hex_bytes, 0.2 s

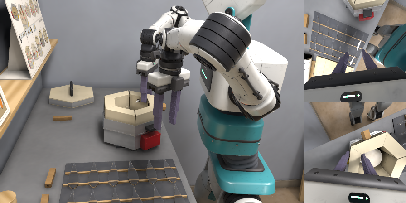R 7 482 1146, 2 100 0, -36 0 -93, 48. L 69 416 796, 0 100 0, 77 0 64, 53. Base. Camera 1493, 3 40 92, 100 -7 0

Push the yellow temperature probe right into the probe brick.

7D08196F08067E4758A0C80080080080080080096B800800800
